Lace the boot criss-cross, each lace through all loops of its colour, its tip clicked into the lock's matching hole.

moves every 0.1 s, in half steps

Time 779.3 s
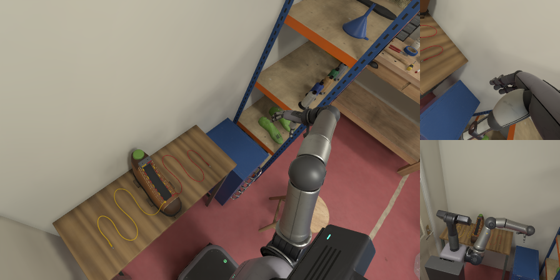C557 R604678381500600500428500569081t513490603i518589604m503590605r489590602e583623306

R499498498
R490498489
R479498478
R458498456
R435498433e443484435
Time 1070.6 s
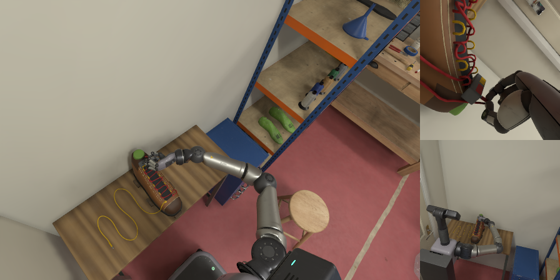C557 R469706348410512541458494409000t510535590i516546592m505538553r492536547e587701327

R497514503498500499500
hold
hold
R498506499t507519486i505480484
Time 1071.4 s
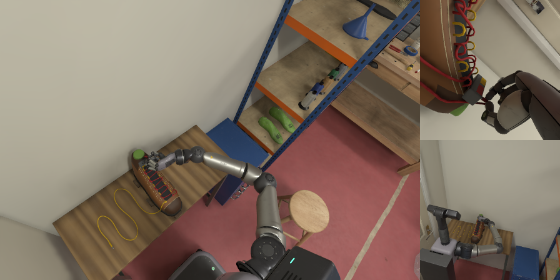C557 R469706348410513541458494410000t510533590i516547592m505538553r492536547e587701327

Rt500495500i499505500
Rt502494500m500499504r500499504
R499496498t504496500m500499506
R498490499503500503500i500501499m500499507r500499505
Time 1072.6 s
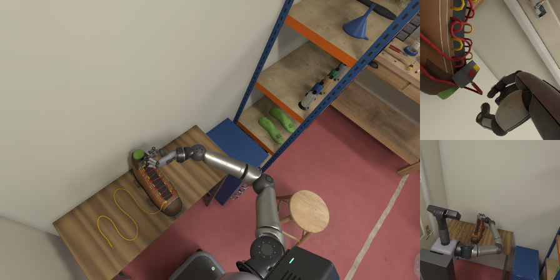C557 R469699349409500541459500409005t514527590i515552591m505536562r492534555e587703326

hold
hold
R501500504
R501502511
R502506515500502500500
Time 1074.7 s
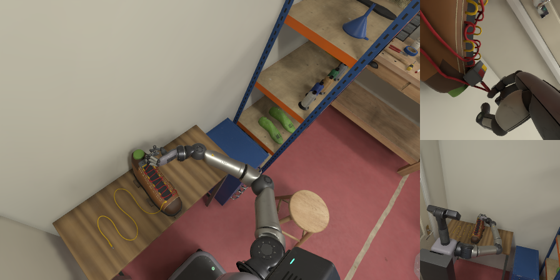C557 R469702352409500542458500409005t514527590i515552592m505536562r492534555e586705326

hold
Ri500498500
hold
R501508498i500498499
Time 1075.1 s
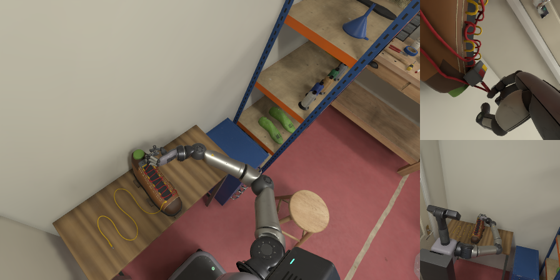C557 R469702352409500542458500409005t514527590i515552593m505536562r492534555e586705326

R500512500
R500514500
R500518500
R498520499i500498498
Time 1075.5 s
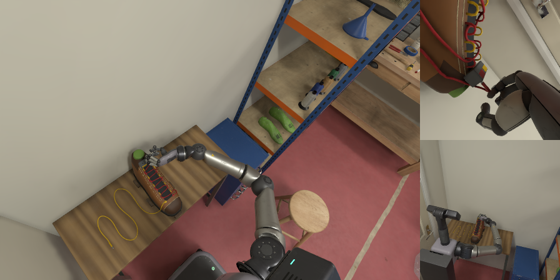C557 R470702352409499542458499409005t514527590i515553593m505536562r492534555e586705326

R498522499
hold
Ri500496497
Ri501495497
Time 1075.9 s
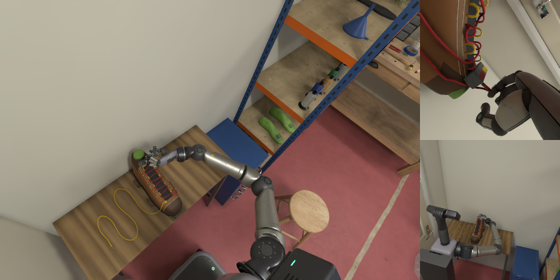C557 R470702352409499542458499409006t514527590i514554593m505536562r492534555e586706326

hold
Ri501494497
hold
Ri501494497
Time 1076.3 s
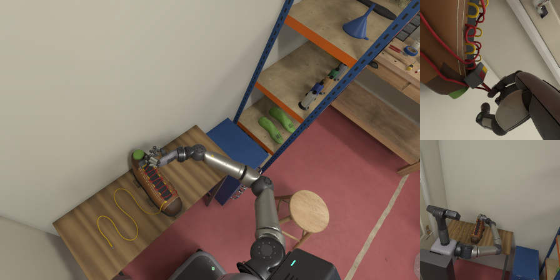C557 R470703352409499542458499409005t514527590i515553592m505536562r492534555e586706326

R499522504i501494497
R500524506i501494497
R502526507
R502530507i501493496
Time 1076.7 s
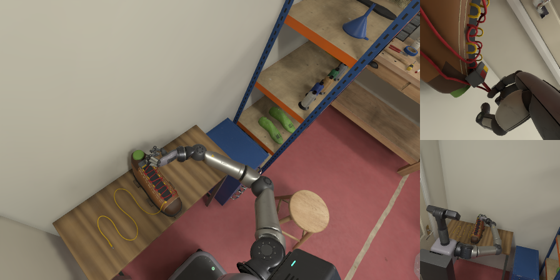C557 R470703352409499542458499409004t514527590i515551591m505536562r492534555e586706326

hold
hold
Ri501496498
hold
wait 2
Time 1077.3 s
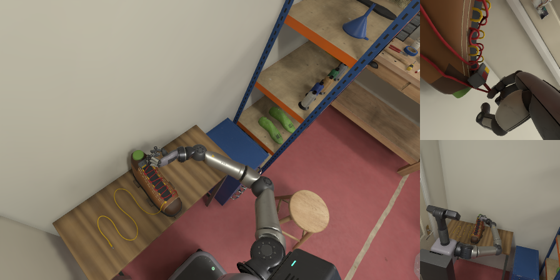C557 R470704352409499542458499409004t514527590i515551591m505536562r492534555e586706325

R498514501
R498506501
R498496499
R497488495i500497498
R495488488
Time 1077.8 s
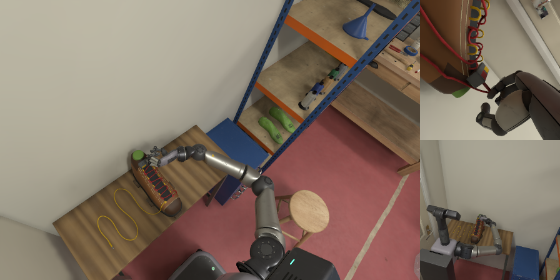C557 R470703352409500542458499409003t514527590i515550590m505536562r492534555e587705326

R493488480i500498499
R492498477i500500501
R491508479
R493518486i499503502
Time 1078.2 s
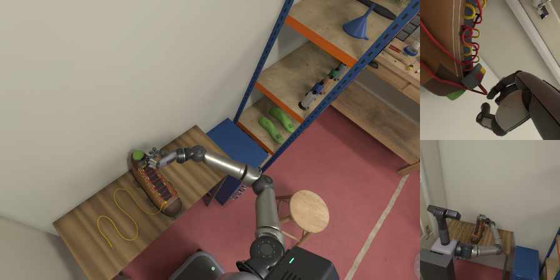C557 R469703350409500542458500409003t514527590i515549590m505536562r492534555e587705326

R496522491
R497518495i499503501
R499512498
Ri500501500
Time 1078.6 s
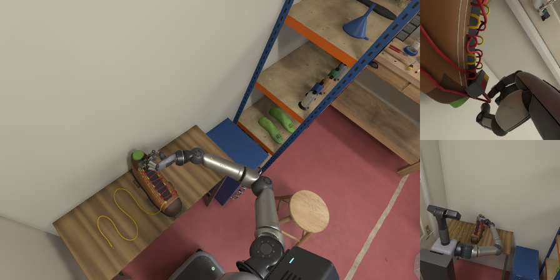C557 R469706349409500542458500409004t514527590i515552592m505536562r492534555e587707325

hold
Ri500499500
hold
Rt500504500i500496500
Ri500495500
Ri500497500
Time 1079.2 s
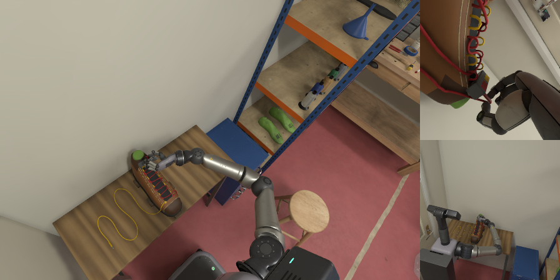C557 R469706349409500542458500409001t514530590i515550592m505536562r492534555e587707325

Rt500503500i500501499
Ri500501499
Rt500503500
Rt500503500
Rt500503500
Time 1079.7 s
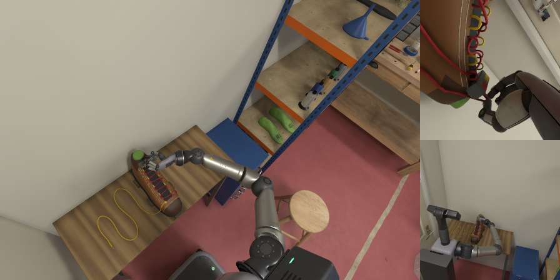C557 R469706349409500542458500409000t514534590i515551592m505536562r492534555e587707325

Rt500503500
Rt500500499i500498499
Rt501502498i501495498m500500498r500500498
Rt501504497i501493497m500500497
Ri501494497r500500497
Rm500500497
Rt501504498i501495498m500500497r500500498
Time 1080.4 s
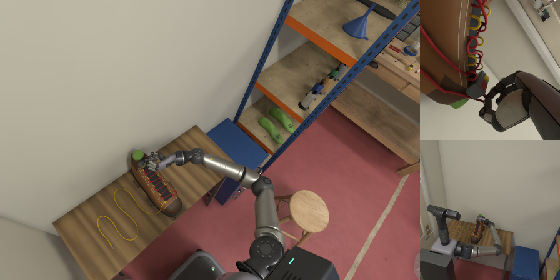C557 R469706349409500542458500409000t515535589i515548591m505536559r492534552e587707325

Rt500502499i500497499r500500498
Rm500500498r500500498
Rm500501498r500501498
Rt501503499i501496498
hold
R500494500t501504498i501495498m500500499r500501499
R500492500
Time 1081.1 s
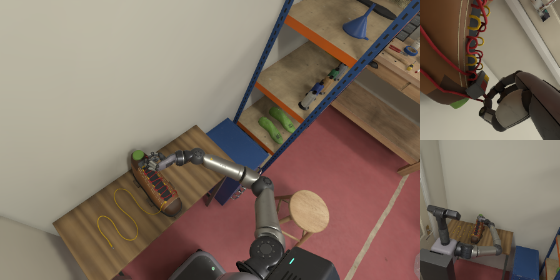C557 R469706349409500542458500409000t515535589i516549591m505537555r492535549e587707325

R498492499m500500499r500501499
Rt500504498
Rt500505498i501494497m500501499r500500499
hold
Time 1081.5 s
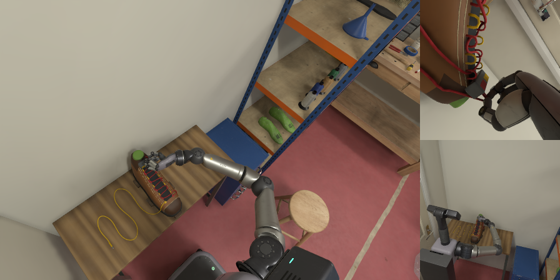C557 R469705349409500542458500409000t516536589i516549591m505537554r492536548e587706325

hold
R501494498t500503498i501495498
Rt499499499i500498499m500499503r500499503
Rt498493500i499502500m500498506r500499504
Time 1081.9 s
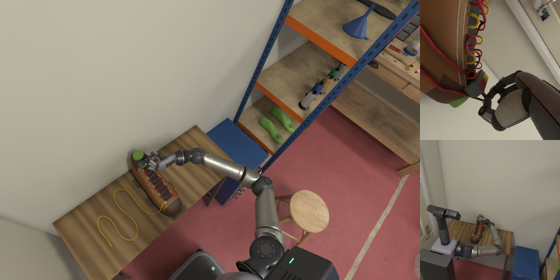C557 R469705349409500542458500409000t516535590i516548591m505538554r492535548e587706325

Rt498492501i499503501m500500506r500499505
Rt499493501i499504501r500499505
Rm500501503r500499504
hold
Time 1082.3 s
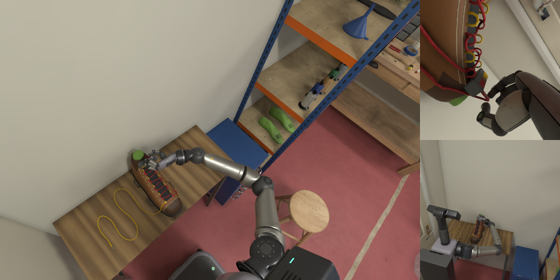C557 R469705349409500542458500409005t514528590i515552592m505538560r492534555e587706325

hold
Ri500499499m500499501
hold
Ri500499500
hold
R503498495
R515498490
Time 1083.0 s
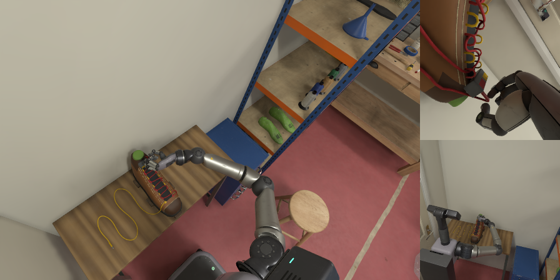C557 R469705349409500542458500409005t514527590i515552592m506536562r492534555e587706325

R523490485
R525474486
R522460489
R515452490
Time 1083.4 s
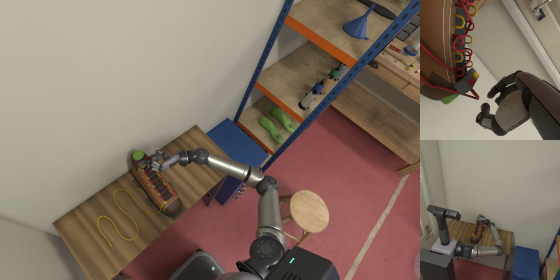C557 R473701347409500542458500409005t514527590i515552592m506536562r492534555e591704325

R510458492
hold
R503486497
hold
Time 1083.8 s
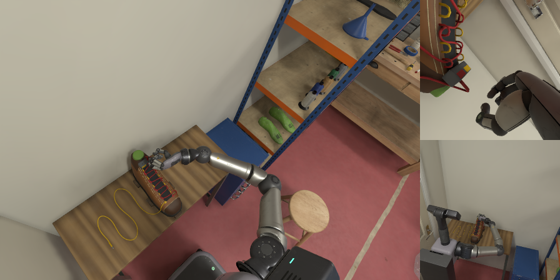C557 R474697347409500542458500409005t514527590i515552592m506536562r492534555e592702326

hold
hold
R518494488
R538490475499500498500
R558490439492504483500
